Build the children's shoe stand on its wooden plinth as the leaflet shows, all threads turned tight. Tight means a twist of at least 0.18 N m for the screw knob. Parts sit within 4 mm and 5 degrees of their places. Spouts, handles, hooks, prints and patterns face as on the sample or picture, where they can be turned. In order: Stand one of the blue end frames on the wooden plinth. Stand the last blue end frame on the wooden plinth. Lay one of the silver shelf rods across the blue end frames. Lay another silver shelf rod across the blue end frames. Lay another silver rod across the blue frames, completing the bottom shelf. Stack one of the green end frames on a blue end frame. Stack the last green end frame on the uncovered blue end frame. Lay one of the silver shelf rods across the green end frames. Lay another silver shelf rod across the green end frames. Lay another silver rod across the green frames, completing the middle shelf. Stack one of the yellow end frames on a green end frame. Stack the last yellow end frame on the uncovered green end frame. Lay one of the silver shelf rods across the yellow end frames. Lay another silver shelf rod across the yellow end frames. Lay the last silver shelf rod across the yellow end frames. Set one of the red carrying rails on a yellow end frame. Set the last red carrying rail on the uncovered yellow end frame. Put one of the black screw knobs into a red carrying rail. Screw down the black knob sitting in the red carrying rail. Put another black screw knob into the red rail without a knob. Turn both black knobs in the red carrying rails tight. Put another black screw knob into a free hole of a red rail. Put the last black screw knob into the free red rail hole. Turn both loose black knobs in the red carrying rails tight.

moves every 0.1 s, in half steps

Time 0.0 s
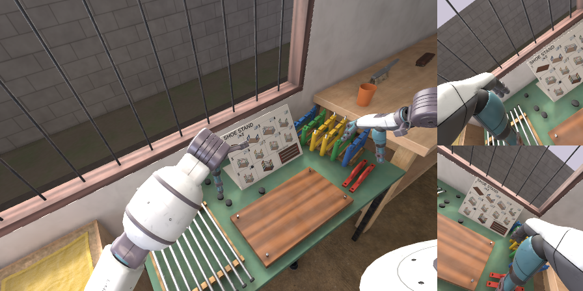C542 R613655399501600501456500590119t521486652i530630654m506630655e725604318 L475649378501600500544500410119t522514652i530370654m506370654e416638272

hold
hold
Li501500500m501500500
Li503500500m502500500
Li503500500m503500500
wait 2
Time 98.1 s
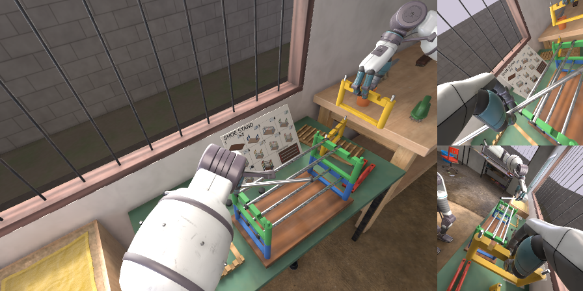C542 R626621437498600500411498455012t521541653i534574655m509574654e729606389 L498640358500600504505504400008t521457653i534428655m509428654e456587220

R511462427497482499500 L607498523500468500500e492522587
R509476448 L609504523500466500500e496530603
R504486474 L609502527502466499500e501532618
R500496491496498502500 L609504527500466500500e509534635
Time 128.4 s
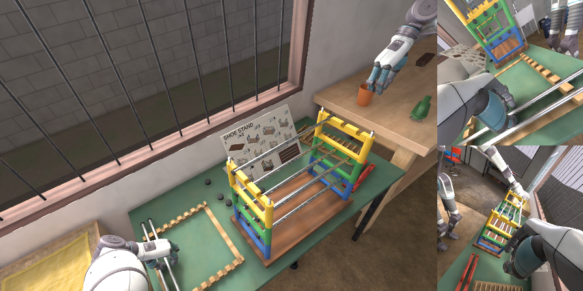C542 R639620440500600501410501457019t522538653i534577655m509578654e738599385 L422724334503600501414503449016t521460653i534424655m509424654e463619253

L497510499t500496500i500506500
L497504497t500501500i500504500m500505500
Li499500500m500505500
Lt500497499i499502499m500501499
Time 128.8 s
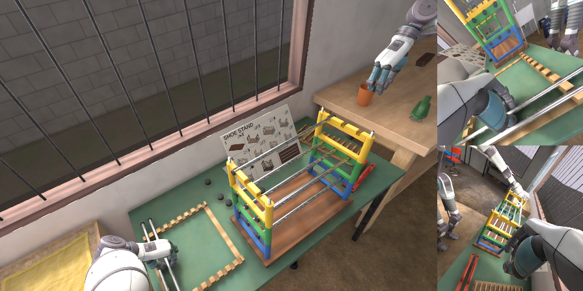C542 R639620441500600501410500457019t522538653i534577655m509578654e738599385 L421724334502600501414502449010t521459653i534428655m509429655e464620254

Lt501492498i499504499m500501498
Lt501487497i499506499m499503498
Li499506498m499505498
Lt501490497
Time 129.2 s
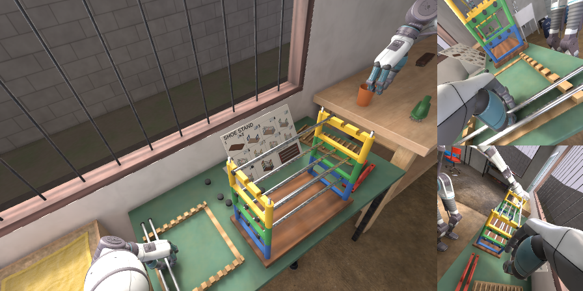C542 R639620440500600501410500457019t522538653i534577655m509578654e738599385 L421725334502600501414502448008t521456653i534428655m509428654e463620254

hold
L500498500
L500478500
L500454500
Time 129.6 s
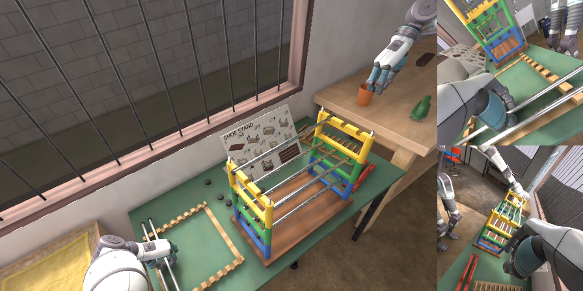C542 R639620441500600501410500457019t522538653i534577655m509578654e738599385 L421722334502600501414502449008t521456653i533428655m509428654e463619253

L500420500502498499500e477452455
L500400500502496499500e477442449
L500386500500492500500e479440444
L501382502500488500500e483442444
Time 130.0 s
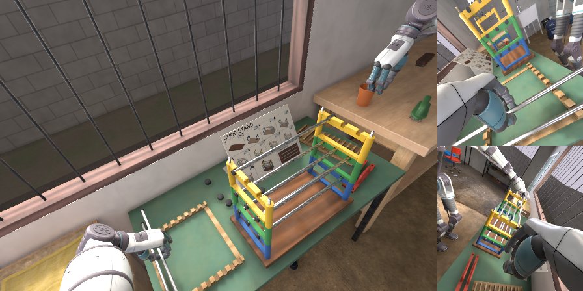C542 R639620440500600501410500457019t522538653i534577655m509578654e738599385 L421701334501600501417502445008t521456653i533428655m509428654e458608242

L500384500499484498500e486446445
L500386500501482497500e490448445
L500386500501478497500e492450444
L500382500502474499500e496450443
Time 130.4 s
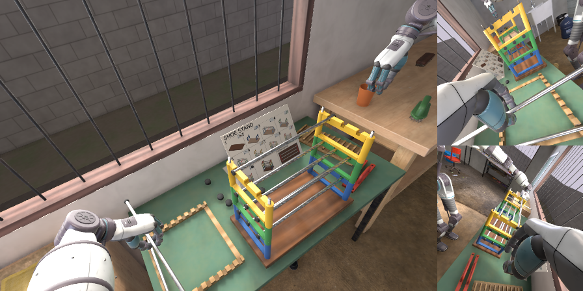C542 R639620441500600501410500457019t522538653i534577655m509578654e738599385 L421677334501600502426502433008t521456653i533428655m509428654e456597230

L504386500499472498500e499454445
L508382503502470499500e501456445
L518388505501470497500e503460448
L527388510500470500500
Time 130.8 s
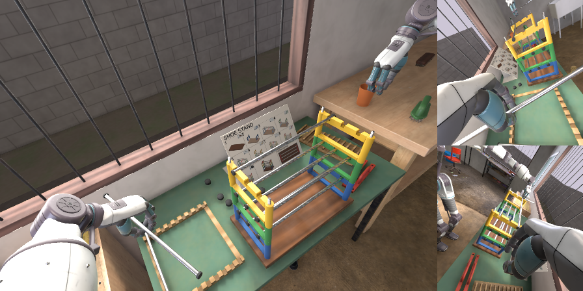C542 R639620440500600501410500457019t522538653i534577655m509578654e738599385 L423653335501600502442503419008t521456653i533428654m509428654e456588219

L538392516500472500500
L548398518502472499500
L561408523502470499500
L572416527500470500500
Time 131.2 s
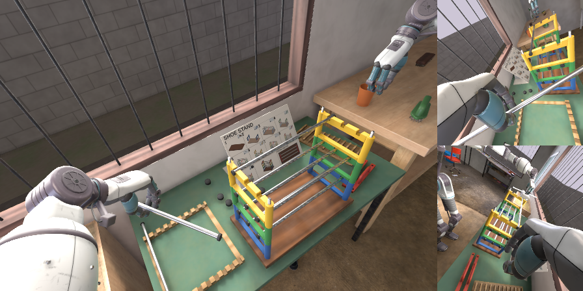C542 R639620440500600501410500457019t522538653i534577655m509578654e738599385 L434632340500600503460503408008t521456653i533428654m509428654e457582211

L582430531499472498500
L591442535501472497500e502480490
L599454538502470499500
L603464538502470499500
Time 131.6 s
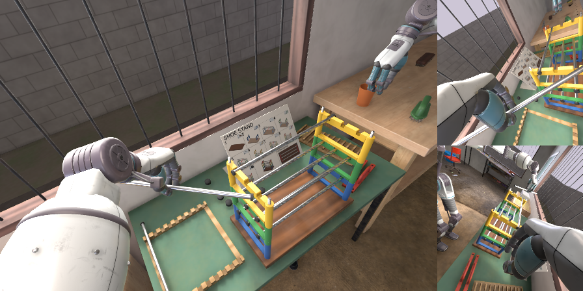C542 R639620441500600501410500457019t522538653i534577655m509578654e738599385 L453620347500600503481503402008t521456653i533428654m509428654e458578208

L608480539502470499500
L609488540502472499500
L609492540500472500500
L607496541499470498500e488494552
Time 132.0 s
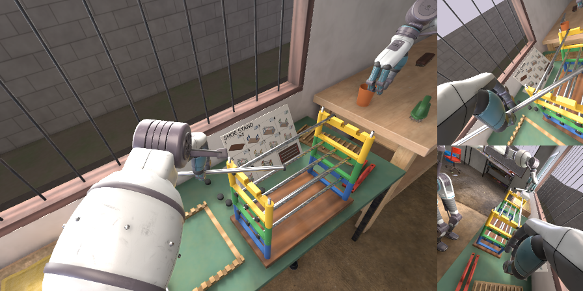C542 R639620440500600501410501457019t522538653i534577655m509578654e738599385 L476618356499600503501503400008t521456653i533428654m509428654e457578214

L608498543501470497500
L609500540502472499500
L611500540502472499500
L609500540500470500500e494498606
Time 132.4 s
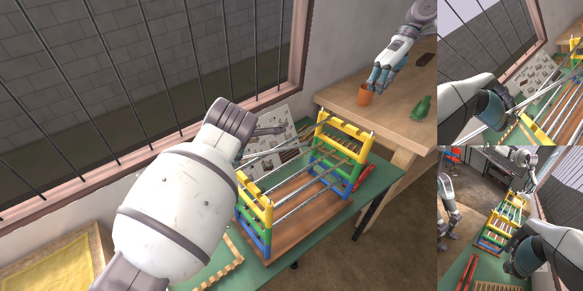C542 R639620440500600501410501457019t522538653i534577655m509578654e738599385 L499618364500600504522504403008t521456653i533428654m509428654e454578230

L608500543500470500500e499494622
L608502543500472500500e505496632
L609506540500474500500e515500638
L609504540500478500500e523498641
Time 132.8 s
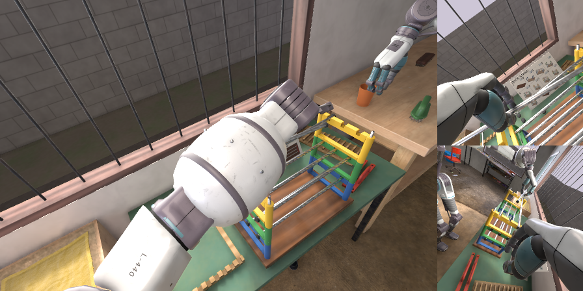C542 R639620441500600501410501457019t522538653i534577655m509578654e738599385 L522618373499600504541504409008t521456653i533428654m509428654e455577256

L609506540500482500500e535498643
L608514539500484500500e542502639
L603518538500488500500e546504629
L594526536500494500500e546510611
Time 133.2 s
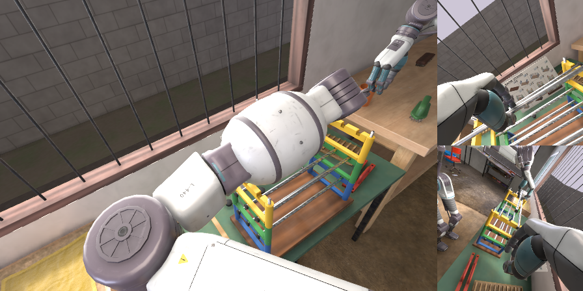C542 R639620441500600501410501457019t522538653i534577655m509578654e738599385 L544621381499600504550504414008t521456653i533428654m509428654e463577285

L565534523
L534532511500500500500
L510522502
L502508499
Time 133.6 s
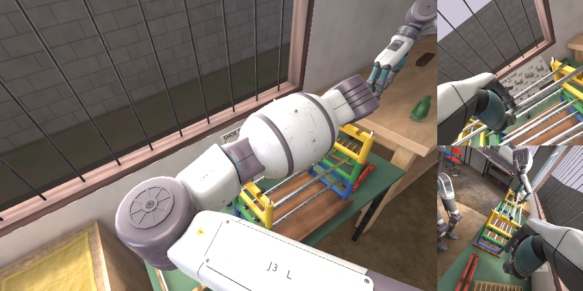C542 R639620441500600501410501457019t522538653i534577655m509578654e738599385 L551627384499600503551503414008t521456653i533428654m509428654e468581295

hold
hold
hold
hold
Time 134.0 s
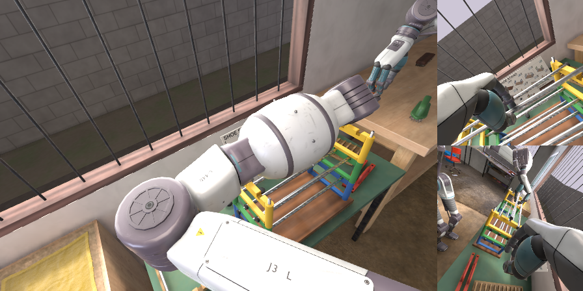C542 R639620441500600501410500457019t522538653i534577655m509578654e738599385 L551627384499600503551503414008t521456653i533428654m509428654e468581295

L500506500500498500500
L499514498
L501520497498498501500
L502520499498498501500
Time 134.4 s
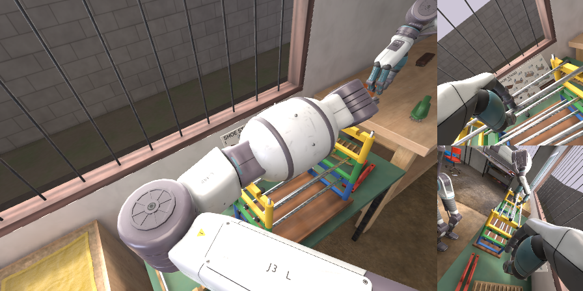C542 R639620440500600501410501457019t522538653i534577655m509578654e738599385 L551630383499600503552503414008t521456653i533428654m509428654e468582295

L503516501
L500514500
L500514500
L499514498
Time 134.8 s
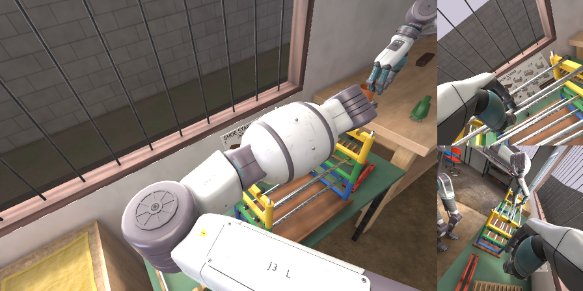C542 R639620441500600501410500457019t522538653i534577655m509578654e738599385 L552633383499600503552503415008t521456653i533428654m509428654e469584296

L500510500
hold
L500500500
hold
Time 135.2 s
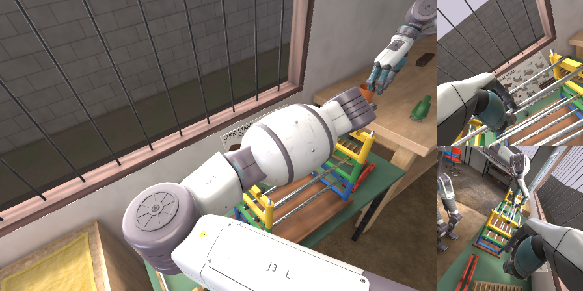C542 R639620441500600501410500457019t522538653i534577655m509578654e738599385 L551634383499600503552503415008t521456653i533428654m509428654e469585296

R500504500t500499500i500501500m500501500 Lt501493498i499505498m500504498
R498522496500502500500 L500502500t500498499i500502499m500501499
R498544492500506500500 L500506500t500501500i500499500m500499500
R499568487500516496500 Le501496502
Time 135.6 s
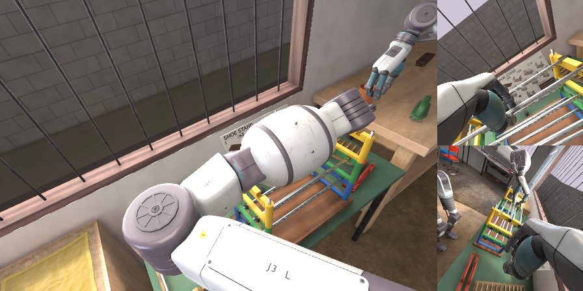C542 R639627440501600501408501460020t521537653i534578655m509578654e739600384 L551635383499600503552503415011t521458653i534427654m509427654e469586295

R500582485503526492500 Li500499500m500499500
R497582484503534492500 Lt500501500i500499500m500499500
R498574486503538492500 L500496500t500503500i500497500m500497500
R497568488503538492500 L500480500t500507500i500492500m500493500
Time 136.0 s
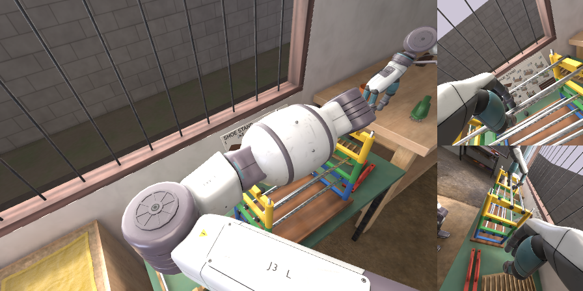C542 R639643437508600501402508483020t521537653i534578655m509578654e746600378 L551634383499600503552503415015t521460653i534425654m509424654e468585296

R497568488503538492500 L495462498
R497566488502538490500 L476452491
R497564488500536491500 L451452480500502500500t500497500i500502500m500502500e474470448
R496558491501532493500 L426462468500504500500t501496500i500502500m500501500e460474413
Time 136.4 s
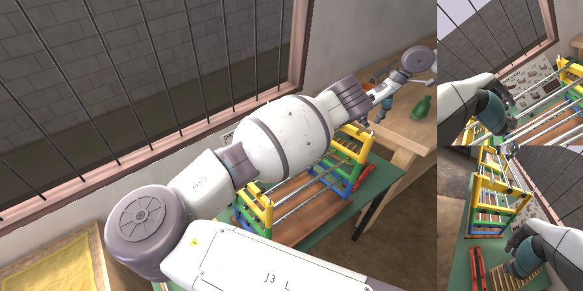C542 R638657435514599498402515509021t522537653i534578655m509579654e749600375 L545625381498600503551503414023t521463653i534420655m509421654e466580291

R496556491501530493500 L407470459500508500500t501493499i500503499m500503499e455482387
R497556488500532491500 L398480454500512500500t500499500i500502500m500502500e455492369
R497562488498534490500 L396488455500516500500t500499500i500501500m500501500e461496362
R498566490498536490500 L399492456499520498500t500502501i500499501e471498359
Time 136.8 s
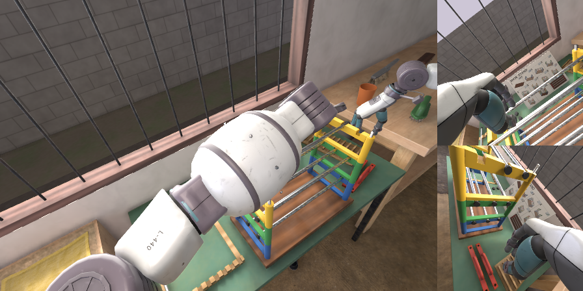C542 R638669432520598493408521532021t521537653i534578655m509579654e749602374 L523621372498600503543503410017t522460653i534422654m509423654e457578265

R497568493498538490500 L398492459500524500500t500501500i499500500e480498360
R498566492496538491500 L398494459500526500500t500495499i500503499m500503499e490498362
R498568490496536491500 L397498457500528500500t500500501i500501500m500500501e496500367
R498568492497536493500 L396498455499528498500t500501501m500500501e502498376
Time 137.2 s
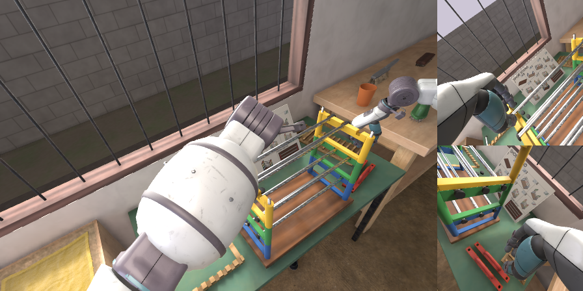C542 R638683430523596484421528555021t522537653i534578655m509579654e747608375 L502620363498600503524503403016t522459653i533423654m509423654e454577236

R498576490494536492500 L396504455499528498500e508500388
R498582492495534494500 L397498457502528499500t500501500
R498588492497530493500 L397498457502528499500
R502580490498518495500 L397502457500528500500
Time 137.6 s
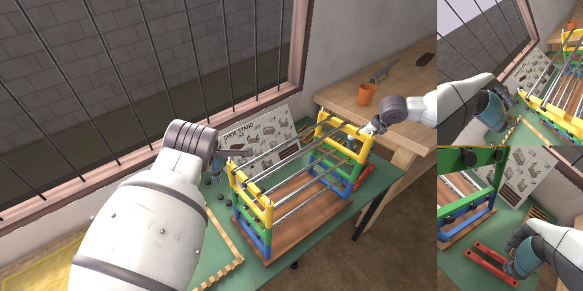C542 R638701428522594474437534570021t522537653i534578655m509579654e743616374 L480620353500600504504504400018t521461653i533423655m509423655e456577215

R500556496e491520500 L397500457500528500500
R500530500 L397502457500528500500
R499512498500500500500 L397506457498528501500
L397510457498528501500
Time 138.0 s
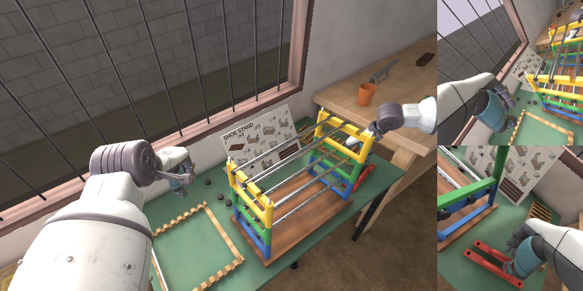C542 R638706428522594474438534571021t522537653i534578655m509579654e741619375 L458621344500600503484503401018t521461653i533423655m509423655e459577205

L399518458500528500500
L400526460500528500500e502500495
L405536460498530501500e498500505
L408548463498530501500
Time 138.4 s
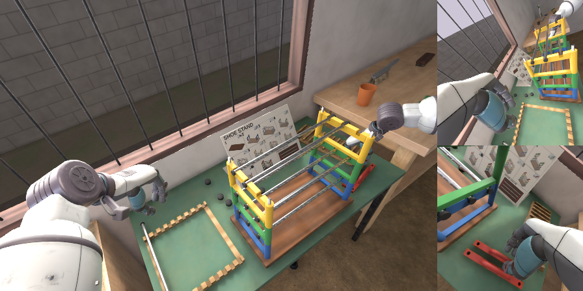C542 R638706428522594474438534571021t522537653i534578655m509579654e741619374 L438627335501600503464504407018t521461653i533423655m509423655e459578203

L415562464498528501500
L424570469501528502500
L432584472499528503500
L446596478498528501500
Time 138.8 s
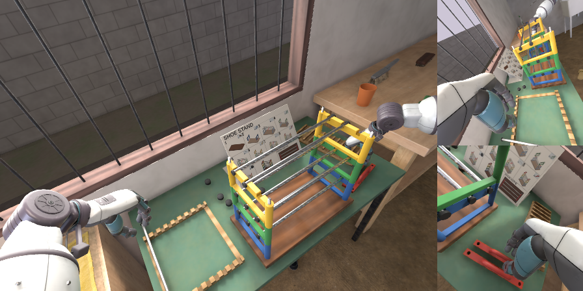C542 R638706428523594474438534571021t522537653i534578655m509579654e741619375 L422643328502600503446503416018t521461653i533423655m509423655e458582209

R500500500 L457600482498528501500
L468606488498528501500
L476608491499528503500e494532553
L487610495499528503500e495532555
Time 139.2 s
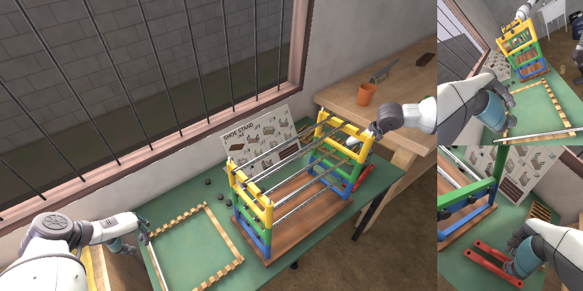C542 R638706428523594474438534571021t522537653i534578655m509579654e741619374 L416666326502600502430503429018t521461653i533423655m509423655e456589219

L492608497499528503500e497536556
L498614496498524501500e499546555
L498608501500520500500e503548554
L500610500500518500500e505548555
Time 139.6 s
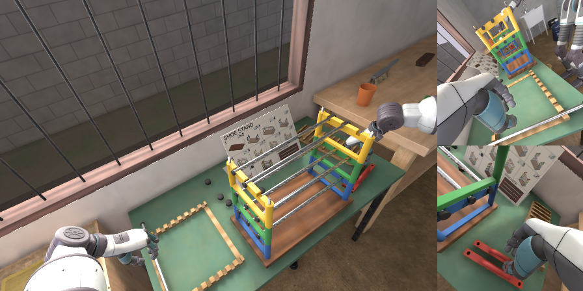C542 R638706428523594474438534571021t522537653i534578655m509579654e741619374 L416689325503600502419503442018t521461653i533423655m509423655e456598231

L502612499498514501500
L500606500499510503500
L501600502499506503500
L500580500
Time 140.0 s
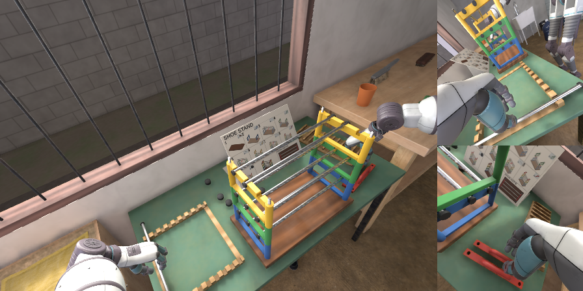C542 R638706428523594474438534571021t522537653i534578655m509579654e741619375 L416711325503600501415503448018t521461653i533423655m509423655e459609242

L500556500
L500526500501500502500
hold
hold
